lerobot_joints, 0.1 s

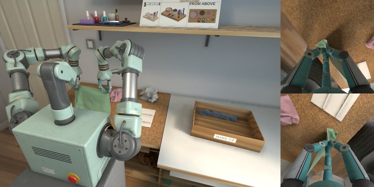R joints 139 -5 -126 80 -59 83 36, 472 63 209, 8 0 -100, -100 0 -8, 0, tips 0 -7 147, 6 5 148, -5 6 147. L joints 135 42 -120 97 -103 117 6, 473 299 210, -1 14 -99, 100 0 -1, 0, tips 0 5 148, 5 -7 147, -6 -8 148. Torso joints 218. Base. Camera -332 -365 666, 85 22 -47, 25 -97 1
{"right_j1.pos": 139.2, "right_j2.pos": -4.8, "right_j3.pos": -125.9, "right_j4.pos": 80.2, "right_j5.pos": -59.2, "right_j6.pos": 82.8, "right_j7.pos": 35.8, "right_grip.pos": 0, "right_thumb_x.pos": 0.0, "right_thumb_y.pos": -6.7, "right_thumb_z.pos": 147.3, "right_index_x.pos": 5.9, "right_index_y.pos": 5.4, "right_index_z.pos": 147.5, "right_middle_x.pos": -5.1, "right_middle_y.pos": 6.4, "right_middle_z.pos": 147.5, "left_j1.pos": 134.5, "left_j2.pos": 42.5, "left_j3.pos": -120.2, "left_j4.pos": 96.6, "left_j5.pos": -103.4, "left_j6.pos": 117.0, "left_j7.pos": 5.7, "left_grip.pos": 0, "left_thumb_x.pos": 0.0, "left_thumb_y.pos": 5.1, "left_thumb_z.pos": 148.1, "left_index_x.pos": 5.3, "left_index_y.pos": -7.1, "left_index_z.pos": 147.1, "left_middle_x.pos": -5.8, "left_middle_y.pos": -8.2, "left_middle_z.pos": 148.4, "t1.pos": 217.7, "forward.pos": 0.0, "left.pos": 0.0, "turn_left.pos": 0.0}

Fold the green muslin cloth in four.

{"right_j1.pos": 134.7, "right_j2.pos": -6.1, "right_j3.pos": -128.0, "right_j4.pos": 74.6, "right_j5.pos": -60.7, "right_j6.pos": 82.9, "right_j7.pos": 32.9, "right_grip.pos": 2, "right_thumb_x.pos": 0.0, "right_thumb_y.pos": 7.1, "right_thumb_z.pos": 140.0, "right_index_x.pos": -9.3, "right_index_y.pos": -5.0, "right_index_z.pos": 136.4, "right_middle_x.pos": 10.0, "right_middle_y.pos": -5.3, "right_middle_z.pos": 136.7, "left_j1.pos": 130.0, "left_j2.pos": 40.3, "left_j3.pos": -120.2, "left_j4.pos": 91.4, "left_j5.pos": -104.3, "left_j6.pos": 113.8, "left_j7.pos": 4.8, "left_grip.pos": 3, "left_thumb_x.pos": 0.0, "left_thumb_y.pos": -9.6, "left_thumb_z.pos": 140.3, "left_index_x.pos": -7.7, "left_index_y.pos": 4.1, "left_index_z.pos": 137.3, "left_middle_x.pos": 10.6, "left_middle_y.pos": 6.0, "left_middle_z.pos": 137.0, "t1.pos": 217.7, "forward.pos": 0.0, "left.pos": -0.2, "turn_left.pos": 0.0}
